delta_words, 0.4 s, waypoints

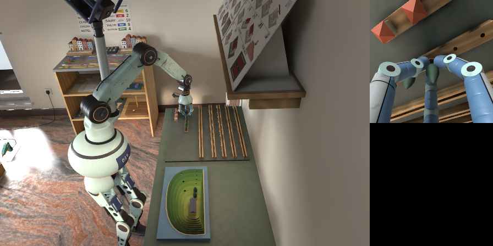R -47 1029 1579, 0 100 0, 88 0 47, 9, tips 0 -11 146, 12 6 146, -11 6 146. Base. Camera 1909, -3 57 82, 100 6 0

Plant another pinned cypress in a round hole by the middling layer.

R right 1 up 44 near 24 close 9t500508497i489494493m511495494
